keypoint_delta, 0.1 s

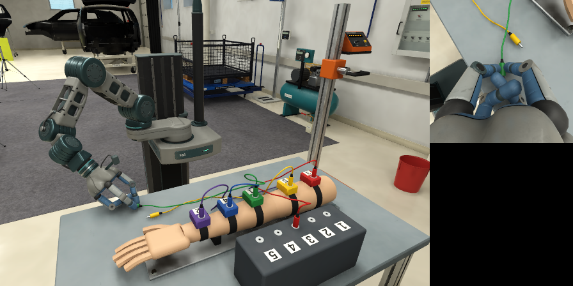R -267 541 692, 71 70 -10, -59 51 -63, 0, tips 0 -15 159, 20 0 160, 0 -14 130, 24 0 98. Base. Camera 552, 0 42 91, 100 -1 0

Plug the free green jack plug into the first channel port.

R500502500499500499499500499t500514494i484500492m500496496r500500501 B500500500
